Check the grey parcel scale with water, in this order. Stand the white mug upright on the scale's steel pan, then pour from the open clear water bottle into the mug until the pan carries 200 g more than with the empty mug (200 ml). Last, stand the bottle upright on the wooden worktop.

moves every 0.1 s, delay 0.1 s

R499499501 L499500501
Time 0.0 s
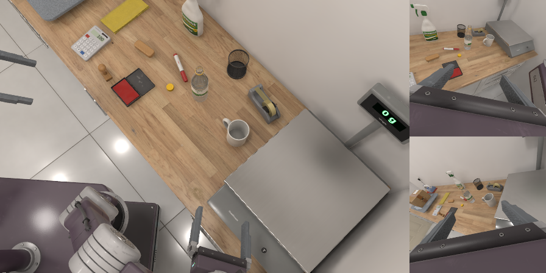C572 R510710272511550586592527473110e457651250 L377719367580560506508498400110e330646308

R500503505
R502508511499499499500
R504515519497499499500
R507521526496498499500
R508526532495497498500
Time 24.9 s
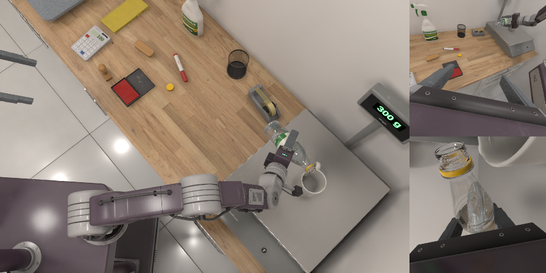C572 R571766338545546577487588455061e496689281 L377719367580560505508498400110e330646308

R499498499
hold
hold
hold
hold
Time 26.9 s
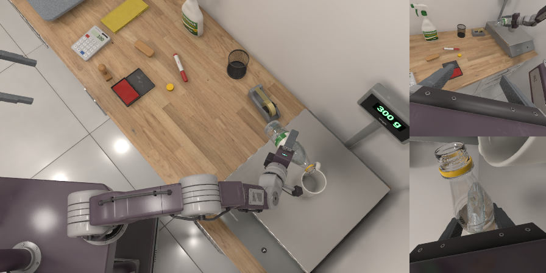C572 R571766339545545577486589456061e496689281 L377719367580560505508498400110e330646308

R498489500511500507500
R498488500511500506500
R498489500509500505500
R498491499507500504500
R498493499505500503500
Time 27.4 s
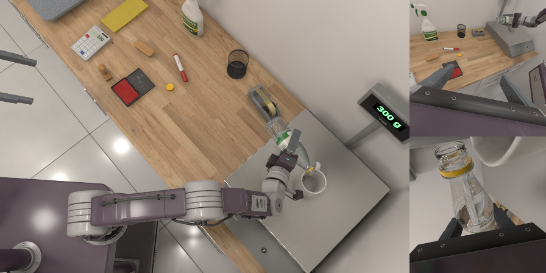C572 R571761339541535584477593472061e497693278 L377719367579560505508498400110e330646308

R498494499503500501500
R498494500502500501500
R498496500502500501500
R499497499
R499497499501500500500
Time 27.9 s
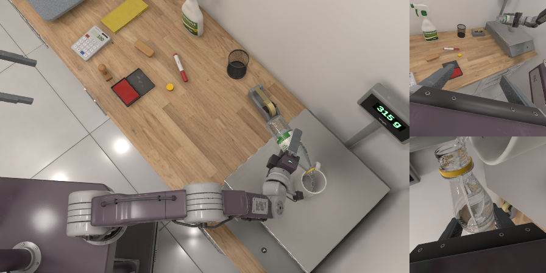C572 R571759339539532586473594478061e497694277 L377719367580560505508498400110e330646308

R498497499501500501500
R498497499
R498497499501500500500
R499496500501500500500
hold
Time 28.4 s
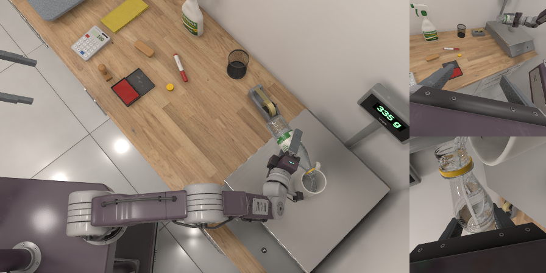C572 R571759339539531587473594479061e498694277 L377719367579560505508498400110e330646308

R498497499501500501500
R498497499
R498497499501500500500
hold
hold
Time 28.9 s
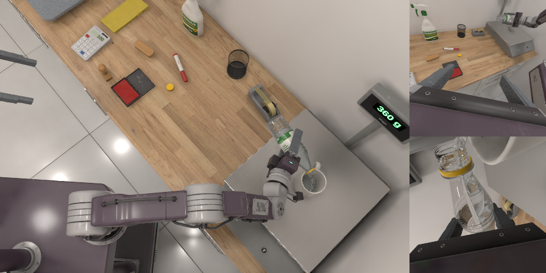C572 R571758339539530587472594480061e498694277 L377719367579560505508498400110e330646308

R499499499
hold
hold
hold
R498496500501500501500
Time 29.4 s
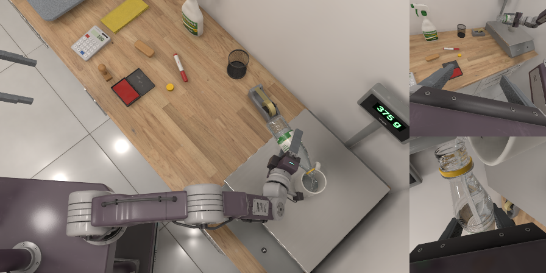C572 R571759339539530587472594481061e498694277 L377719367579560505508498400110e330646308

R498495500502500501500
R499495499502500501500
R499496499
R498497499501500500500
R498497499501500500500
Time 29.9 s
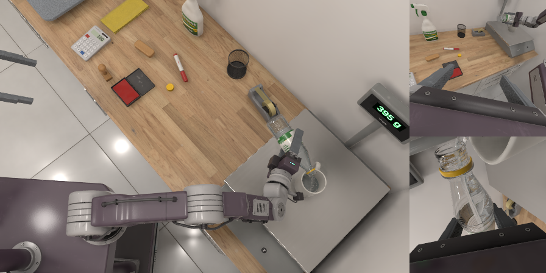C572 R571757339538528588470594483061e498695277 L377719367580560505508498400110e330646308

R498497499501500501500
R499497499501500501500
hold
hold
hold
